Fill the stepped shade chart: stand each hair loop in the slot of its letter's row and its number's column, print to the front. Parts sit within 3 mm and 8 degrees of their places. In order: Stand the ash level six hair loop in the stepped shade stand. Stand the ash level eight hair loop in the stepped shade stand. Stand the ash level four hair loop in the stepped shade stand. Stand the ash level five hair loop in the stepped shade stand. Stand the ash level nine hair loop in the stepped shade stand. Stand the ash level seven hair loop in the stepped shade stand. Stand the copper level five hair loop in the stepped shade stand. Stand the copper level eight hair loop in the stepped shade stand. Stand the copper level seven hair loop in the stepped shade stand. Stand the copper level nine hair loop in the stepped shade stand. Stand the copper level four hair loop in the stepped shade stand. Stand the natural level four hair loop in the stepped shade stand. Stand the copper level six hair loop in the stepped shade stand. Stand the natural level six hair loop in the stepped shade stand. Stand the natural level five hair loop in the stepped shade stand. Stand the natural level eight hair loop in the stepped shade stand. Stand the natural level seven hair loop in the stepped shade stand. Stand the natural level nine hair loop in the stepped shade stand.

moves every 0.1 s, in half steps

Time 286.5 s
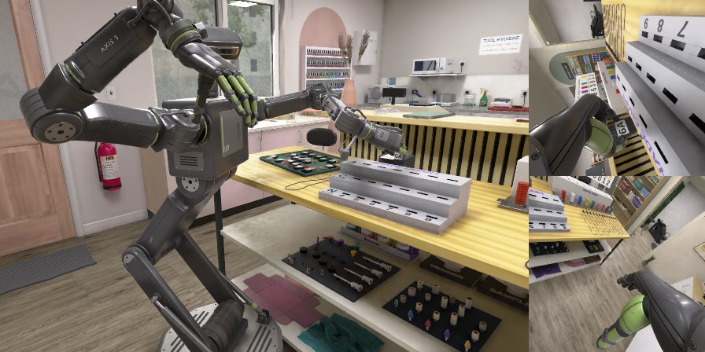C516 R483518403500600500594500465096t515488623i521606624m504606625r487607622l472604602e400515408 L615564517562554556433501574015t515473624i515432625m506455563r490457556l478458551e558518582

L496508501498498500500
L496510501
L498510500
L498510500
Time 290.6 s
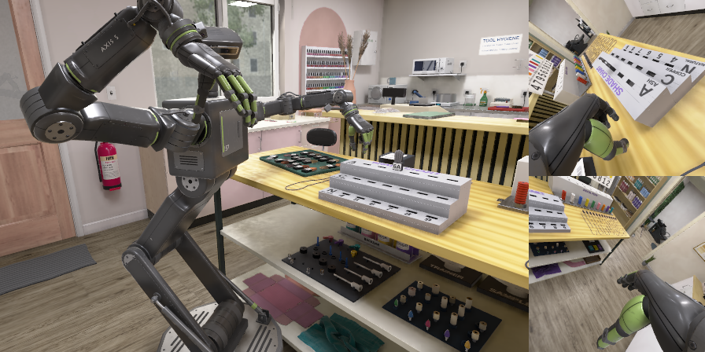C516 R483517403500600500594500465096t515488623i521606624m504606625r487607622l472604602e400515408 L597570574504600505448498585023t515480624i515427625m506457574r490460566l478461559e528530639

L481522604482508527500
L474524600484508525500
L465524598485506522500
L459522595485506522500
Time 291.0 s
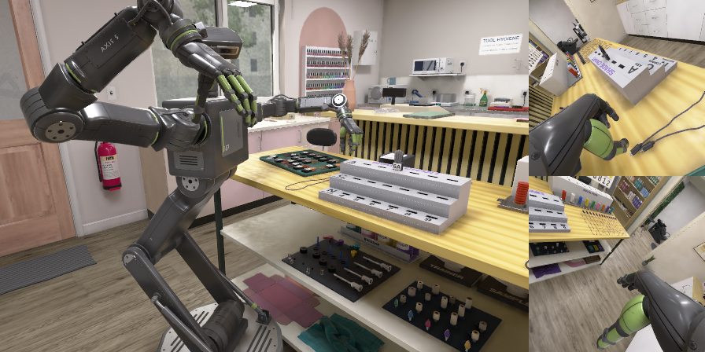C516 R483517403500600500594500465096t515488623i521606624m504606625r487607622l472604602e400515408 L589576596485599492453500588023t515480624i515427625m506457574r490460566l478461559e518532646

L453522591487508520500
L448522588489508519500
L441522585490506517500
L439522582491506515500
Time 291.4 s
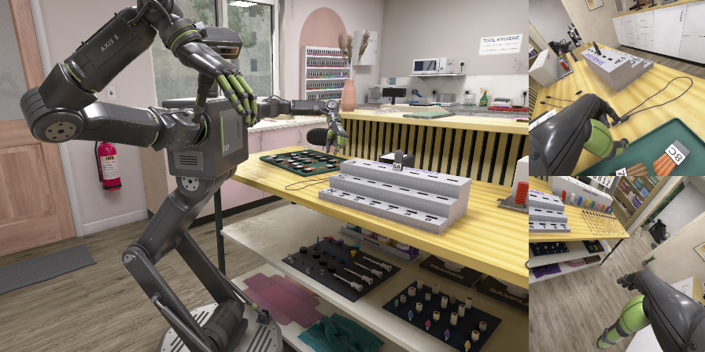C516 R483517404500600500594500465096t515488623i521606624m504606625r487607622l472604602e400515408 L578580613473595485457502590023t515480624i515427625m506457574r490460566l478461559e510533650

Re500500500 L434522579491506515500e462510514
L433520577493506514500
L433518577495506512500
L431520578496506509500
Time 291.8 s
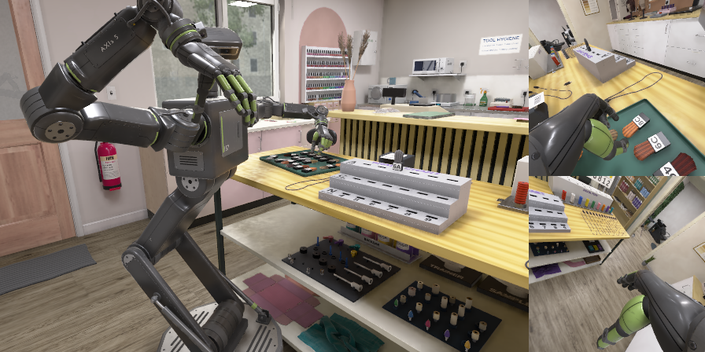C516 R482517404500600500594500465096t515488623i521606624m504606625r487607622l472604602e400515408 L560585632463591480461504592023t515480624i515427625m506457574r490460566l478461559e501534652

L431518576498504507500
L430516574500504506500
L430516574499504504500
L428514574501504504500
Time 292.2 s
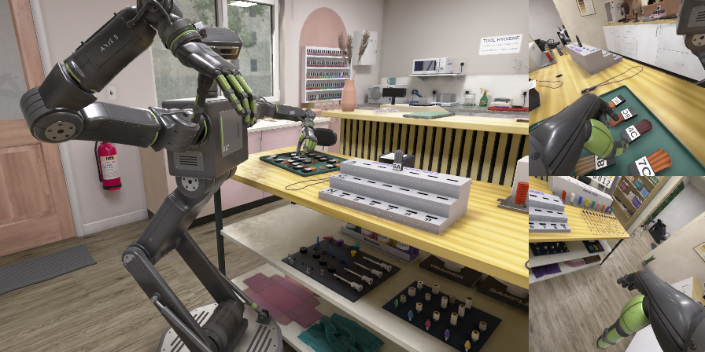C516 R482517404500600500594500465096t515488623i521606624m504606625r487607622l472604602e400515408 L544589649459589480463504593023t515480624i515427625m506457574r490460566l478461559e493534654

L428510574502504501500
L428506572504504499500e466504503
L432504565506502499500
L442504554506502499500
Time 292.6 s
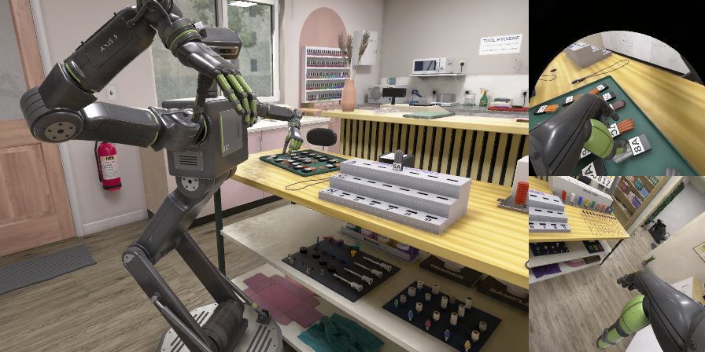C516 R482517404500600500594500465096t515488623i521606624m504606625r487607622l472604602e400515408 L530591663460590483465502593023t515480624i515427625m506457574r490460566l478461559e485534655

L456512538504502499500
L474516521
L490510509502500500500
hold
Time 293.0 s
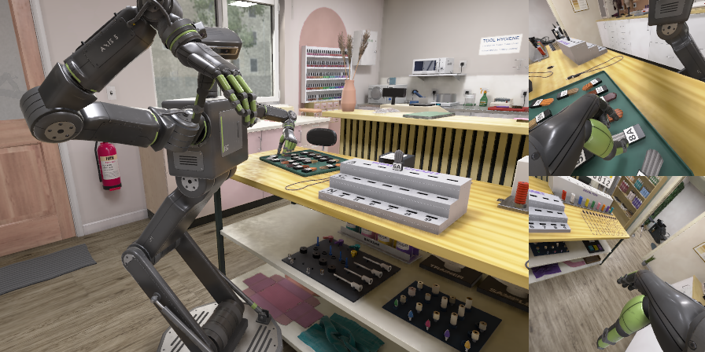C516 R482517404500600500594500465096t515488623i521606624m504606625r487607622l472604602e400515408 L523593669460590484465501594023t515480624i515427625m506457574r490460566l478461559e483534655

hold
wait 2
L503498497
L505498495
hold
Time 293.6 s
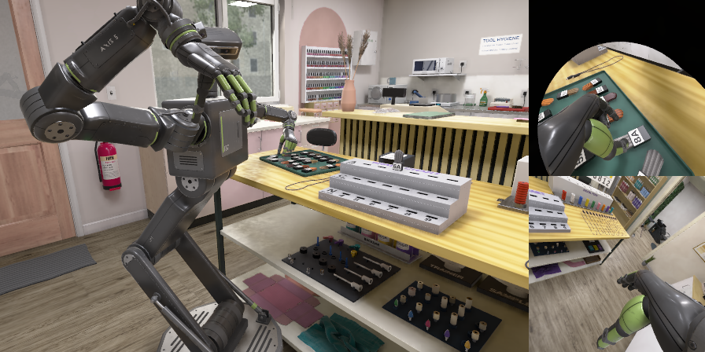C516 R482517404500600500594500465096t515488623i521606624m504606625r487607622l472604602e400515408 L523593669460591485465501594023t515480624i515427625m506457574r490460566l478461559e483534655

hold
hold
L488506501500498500500
L474512505502494500500
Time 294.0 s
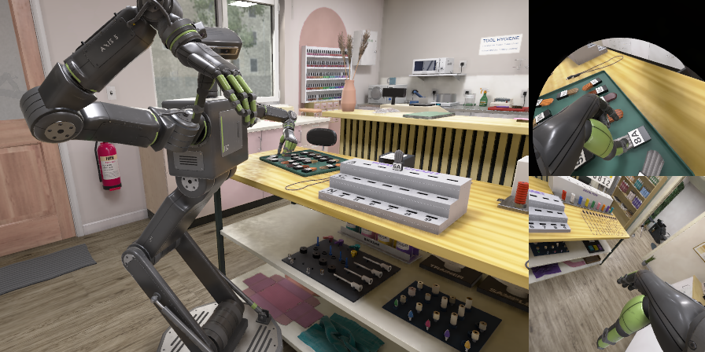C516 R482517404500600500594500465096t515488623i521606624m504606625r487607622l472604602e400515408 L522594669460591485465501594023t515480624i515427625m506457574r490460566l478461559e482534655

L470514506502492500500
L472514505500494502500
L484518502500496500500
L498520500
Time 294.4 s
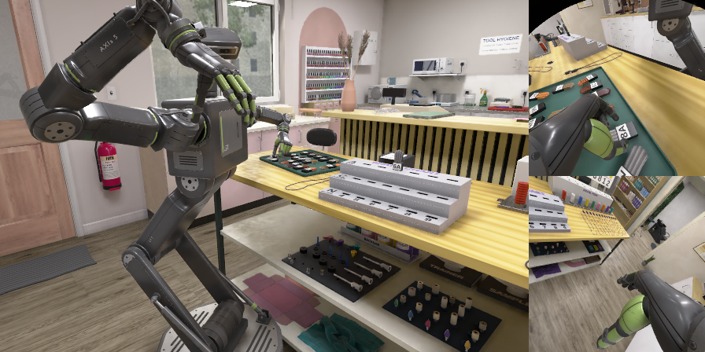C516 R482517404500600500594500465096t515488623i521606624m504606625r487607622l472604602e400515408 L517598670461591483460500592023t515480624i515427625m506457574r490460566l478461559e477535655

L502516500
L503510497t500495500i500505500
L501504498
Li500506500
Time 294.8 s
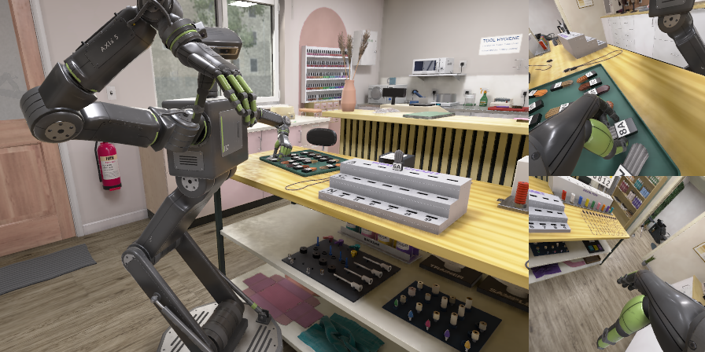C516 R482517404500600500594500465096t515488623i521606624m504606625r487607622l472604602e400515408 L517601670461591483460500592020t515478624i515429625m506457574r490460566l478461559e478536655

Lt500496500i500506500
L501500498t500496500i500502500
Lt500497499i501504499
Lt500493498i501508498m500500498r500500498l501500498
Lt501489497i502512497m500500497r500500497
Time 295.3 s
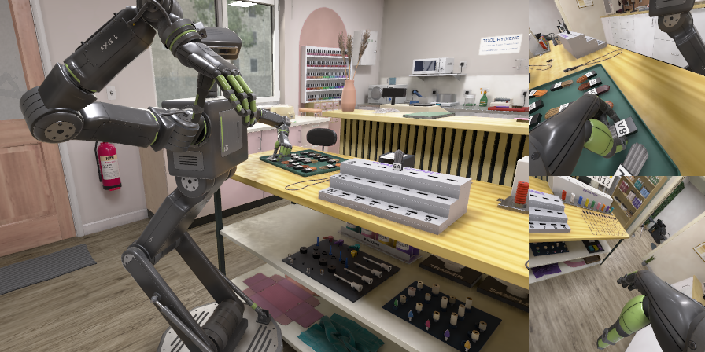C516 R482517404500600500594500465096t515488623i521606624m504606625r487607622l472604602e400515408 L517601670461591483460500592016t515475624i515432626m506456574r490460566l478461559e478536655

Lt500493498i501507498m500500497l501499497
Lt500495499i501505499m500500497r500500497
Lm500500497r500500497l500500498
L502494500t500494499m500500497l500500498
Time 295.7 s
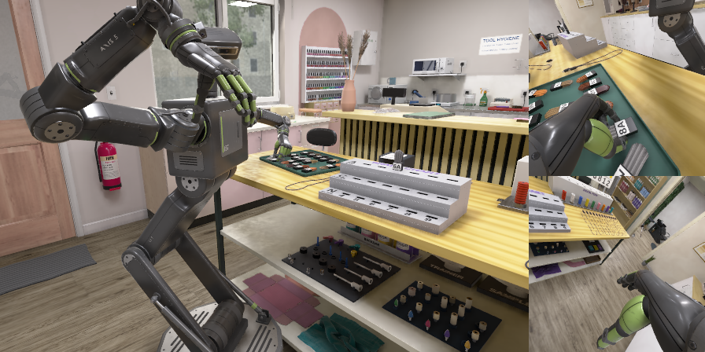C516 R482517404500600500594500465096t515488623i521606624m504606625r487607622l472604602e400515408 L517601670461591483460500592016t515475624i516433625m506456570r490460562l479460556e478536655

L503478495m500500497r500500497l500500498
L509462487502498500500i500507498m500500497l500499498
L527452468503496497500t501493499m500500497r500499498l500499498
L544450447505494495500m500499498
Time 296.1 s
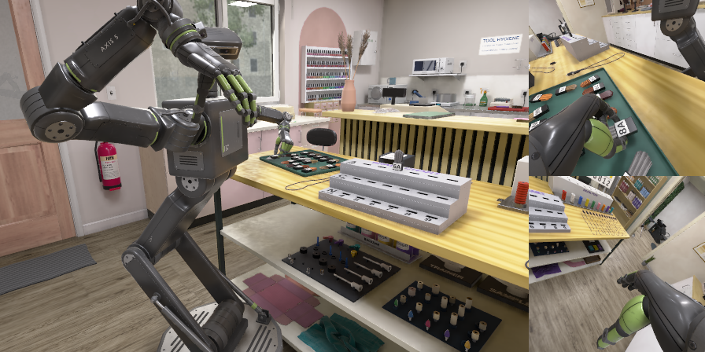C516 R482517404500600500594500465096t515488623i521606624m504606625r487607622l472604602e400515408 L520594667463591484459499591015t515475624i515433625m506456566r490460559l479459553e475534655

L556456430504492493500t501492499m500499498r499499499l500499499
L562462420506492490500i501507499r499499499
L565466415507492488500t500491498i501509498r499499498l500499499
L562470414507492488500t501490498i502510498m500500499l500500499
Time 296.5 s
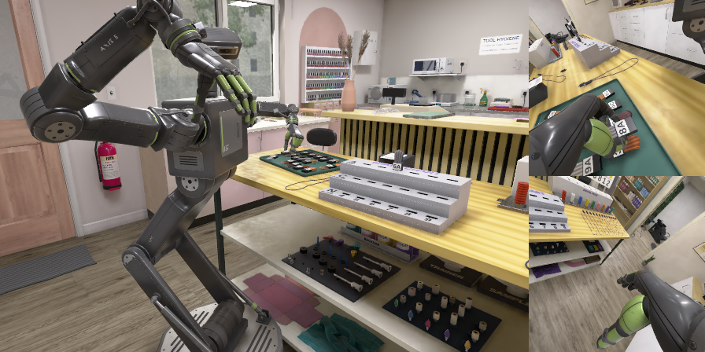C516 R482517404500600500594500465096t515488623i521606624m504606625r487607622l472604602e400515408 L533586651470595487454498589016t515474624i515433625m506455564r490458558l478458552e471532655

L562470414509492487500t501489497i502512497r500499498
L564470413509494487500l500500499
L566472411509494487500r500499499
L564474411511494485500
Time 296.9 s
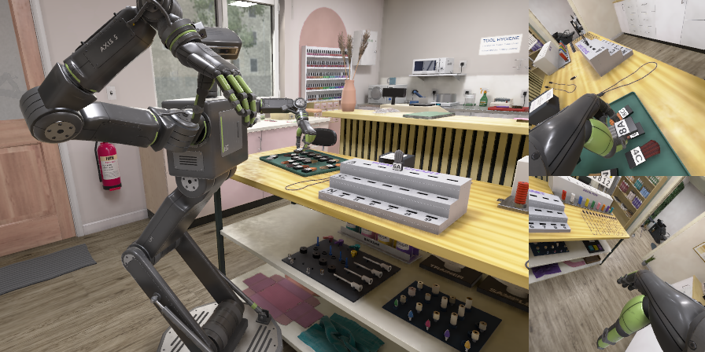C516 R482517404500600500594500465096t515488623i521606624m504606625r487607622l472604602e400515408 L548580632480598493449496586015t515474624i515433625m507455563r490458556l478458551e474531655

L562474412512494482500e533504502
L562474412512494482500e539504500
L562474412514494482500e553500499
L562474412514494482500
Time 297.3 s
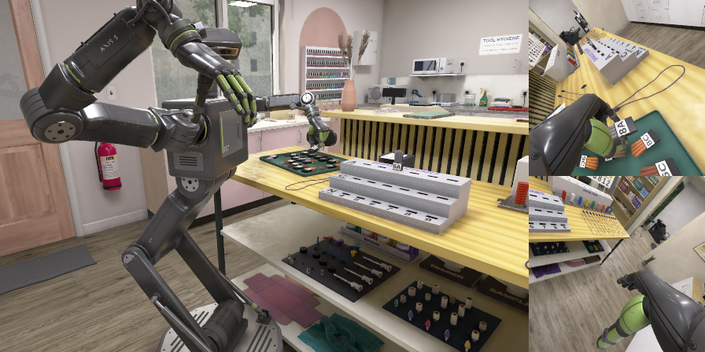C516 R482517404500600500594500465096t515488623i521606624m504606625r487607622l472604602e400515408 L562574613493600503445494583015t515474624i515433625m507455563r490457556l478458551e484531655

L564474411514494482500
L562478412514496482500
L561478410515496480500
L561476410515496480500
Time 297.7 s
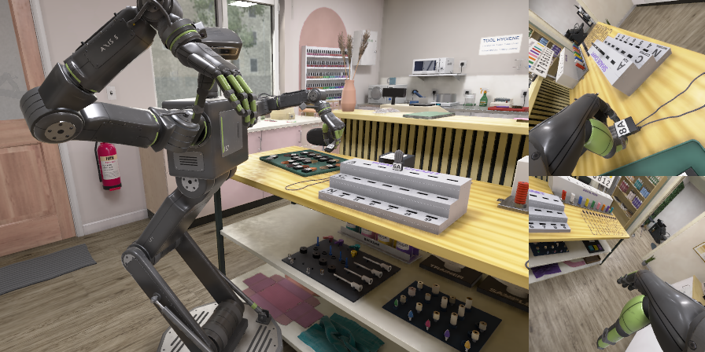C516 R482517403500600500594500465096t515488623i521606624m504606625r487607622l472604602e400515408 L575570597504599512442493581015t515474624i515433625m507455563r490457556l478458551e502531652

L559476410515496480500
L559478410517498477500
L559478410517498477500
L559478410517498477500e598500431
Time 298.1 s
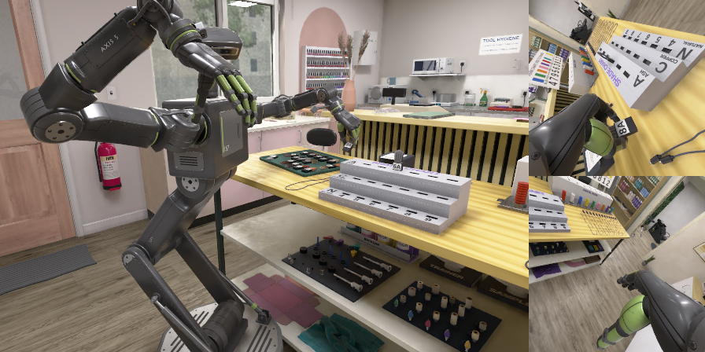C516 R483517403500600500594500465096t515488623i521606624m504606625r487607622l472604602e400515408 L590564575521594526438492578015t515474624i515433625m507455563r490457556l478458551e525533642

L559478410517498477500e592492425
Re499498502 L559480410517498477500e584492416
L559482410516498475500e576496412
L558482411516498475500e568492404
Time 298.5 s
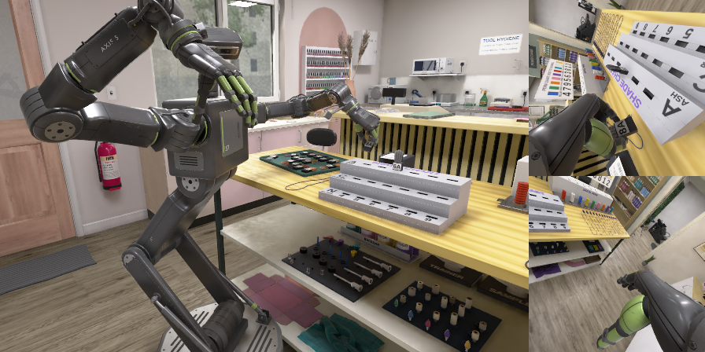C516 R483518403500600500594500465096t515488623i521606624m504606625r487607622l472604602e400514409 L605560555536585538436493576015t515474624i515433625m507455563r490457556l478458551e544532623

L558480411516498475500
L558484411517500477500
L555486409517500477500
L553490408516500475500
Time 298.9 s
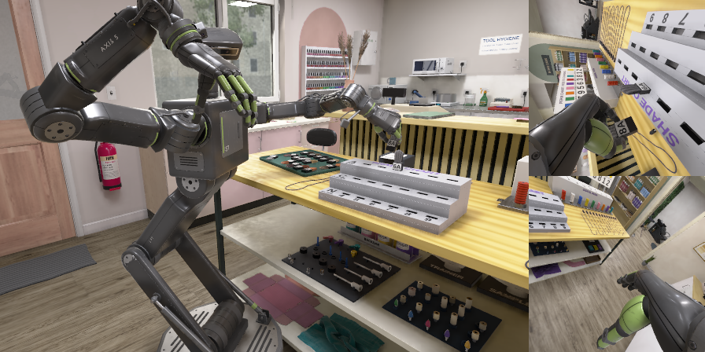C516 R483517403500600500594500465096t515488623i521606624m504606625r487607622l472604602e400514409 L616556537547574548434494575015t515474624i515433625m507455563r490457556l478458551e556530601

L552494406516500475500
L550498406515500478500
L541506405515500478500e506496389
L531518403515500478500
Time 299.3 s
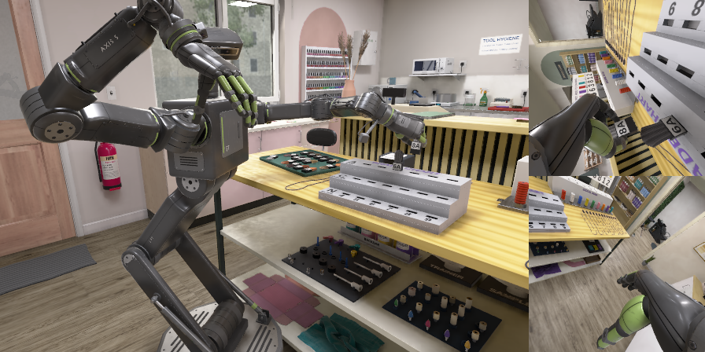C516 R483518403500600500594500465096t515488623i521606624m504606625r487607622l472604602e400514409 L629555513559557557432497574015t515474624i515433625m507455563r490457556l478458551e560529576

L520530410513502480500
L513544424510502483500
L510544452507500488500
L510540477
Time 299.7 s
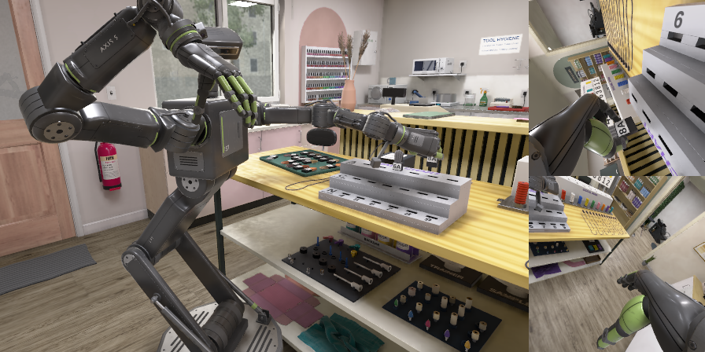C516 R483518403500600500594500465096t515488623i521606624m504606625r487607622l472604602e400514409 L633561497566545561432499574015t516474624i515433625m507455563r490457556l478458551e557534555

L507524496501502498500
hold
L499500504
hold
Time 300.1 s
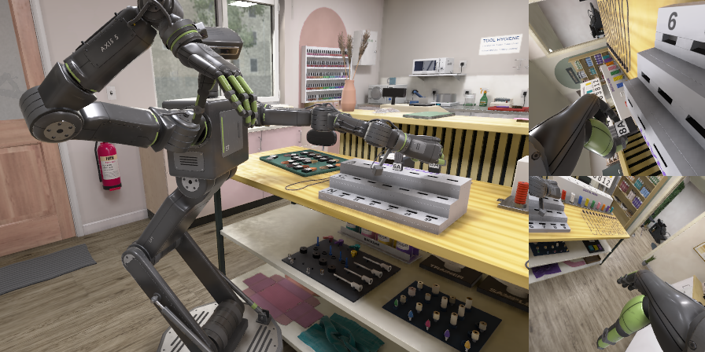C516 R483517403500600500594500465096t515488623i521606624m504606625r487607622l472604602e400514409 L634565495567542561433499574015t516474624i515433625m507455563r490457556l478458551e557536554

hold
L499502504
L497508505
L498510507
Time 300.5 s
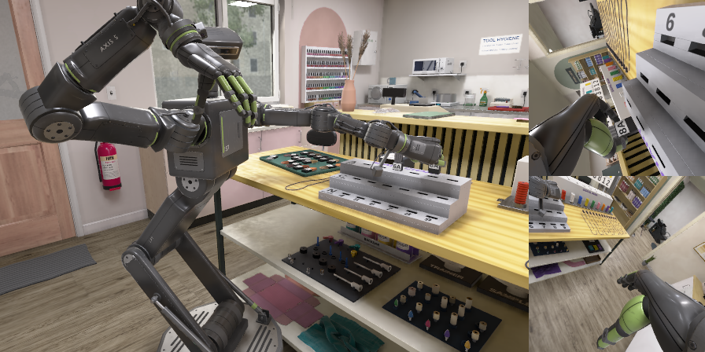C516 R483518403500600500594500465096t515488623i521606624m504606625r487607622l472604602e400514409 L634566495567543561433499574015t516474624i515433625m507455563r490457556l478458551e557537554

L498508507501500498500
L497508505
L497510503500502500500
L499510502
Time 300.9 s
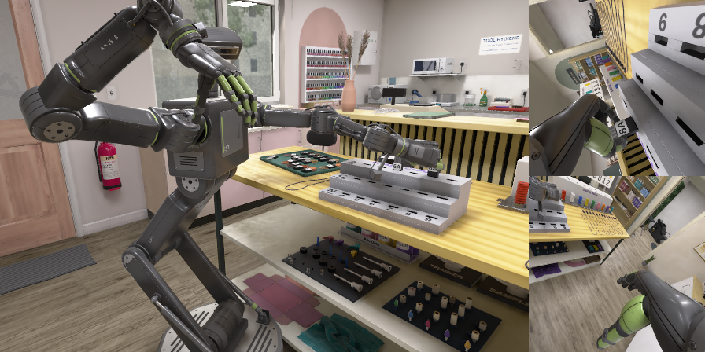C516 R483518403500600500594500465096t515488623i521606624m504606625r487607622l472604602e400514409 L634569495567542561433499574015t516474624i515433625m507455563r490457556l478458551e557538555

L499510502500500500500
L499510502
L499508502
L499508502
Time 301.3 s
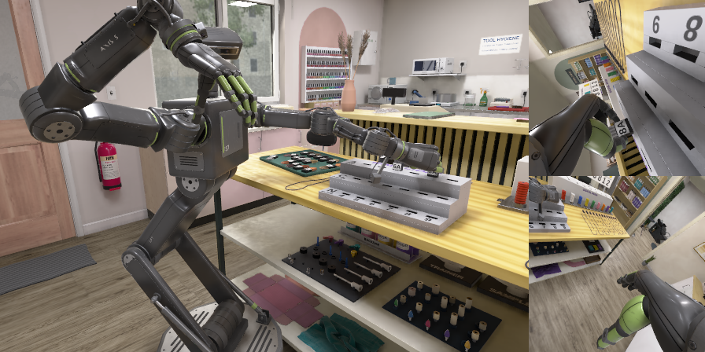C516 R483518403500600500594500465096t515488623i521606624m504606625r487607622l472604602e400514409 L634571495567542561433499574015t515474624i515433625m507455563r490457556l478458551e557539554

L499506502
hold
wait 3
L499500504
L498498507
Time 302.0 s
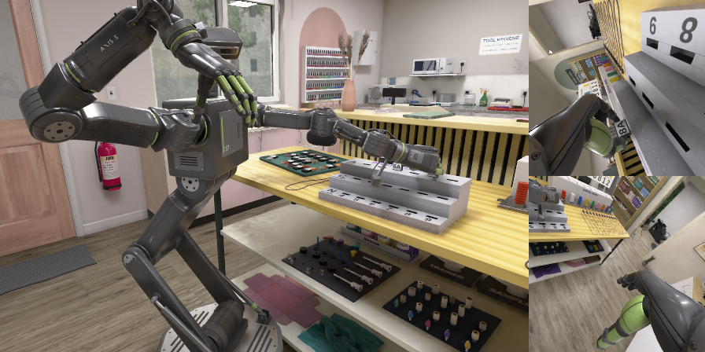C516 R483517403500600500594500465096t515488623i521606624m504606625r487607622l472604602e400514409 L634572495567541561433499574015t515474624i515433625m507455563r490457556l478458551e557540554

L496498507
hold
hold
Lt500492499i502510498
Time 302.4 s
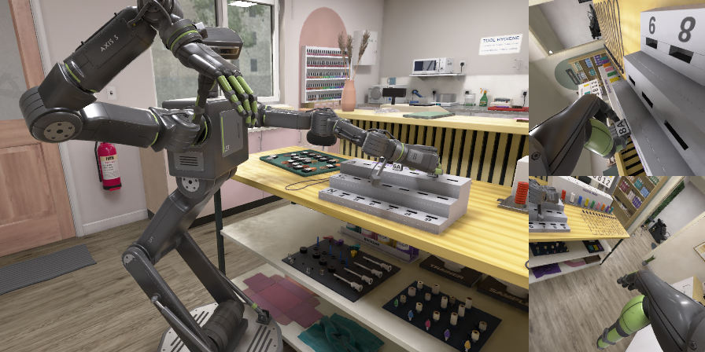C516 R483518403500600500594500465096t515488623i521606624m504606625r487607622l472604602e400514409 L633572496568541561433499575015t515474624i515433625m507455563r490457556l478458551e557540555

Lt500497499i501504499
Lt500501500i500499500
Lt500503500i500497500
Lt500505500i500496500
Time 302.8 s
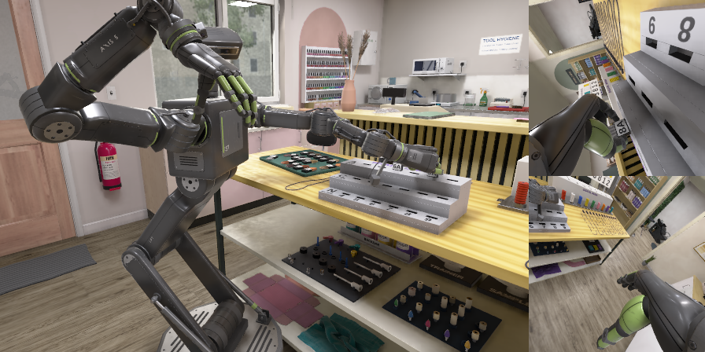C516 R483518403500600500594500465096t515488623i521606624m504606625r487607622l472604602e400514409 L633572496567541561433499574017t515475624i515430626m507455563r490457556l478458551e557540555

hold
Lt500502500
Lt500501500m500501504r500501502l500501501
Lm500501507r500502506l501502505
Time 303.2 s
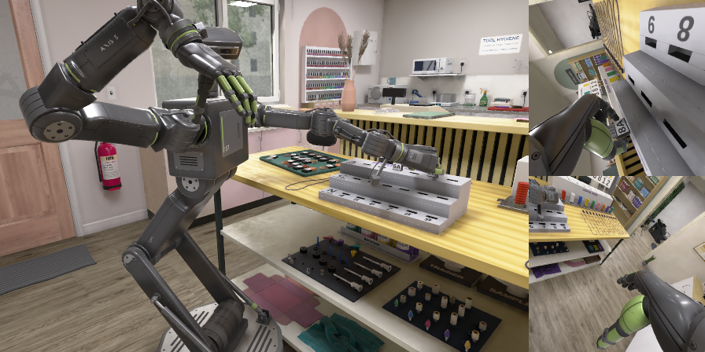C516 R483517403500600500594500465096t515488623i521606624m504606625r487607622l472604602e400514409 L633573496567542561433499574022t515479624i515427626m507456564r490458556l478458551e557540555

L489486497m500502507r500501505l501502504
L476470494499502502500m500500506r500501503l501502506
L464448503494508508500t500501501m500500504r500502503e510464532
L460430523491510513500m500499503r500502503l500500504
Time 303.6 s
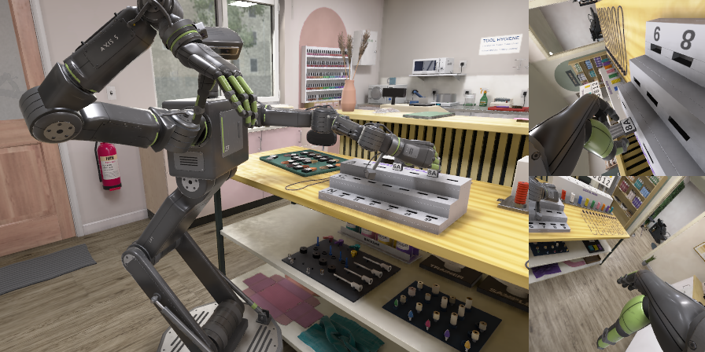C516 R483518403500600500594500465096t515488623i521606624m504606625r487607622l472604602e400514409 L630569495568543560434498576022t515479624i515427626m507457572r490459561l479461556e558536558

L464424551491512515500t500501500r500501503l500500502
L469426570489514515500t500502500i500498500
L476448591489512515500r500499502
L483474603491510515500t500501500
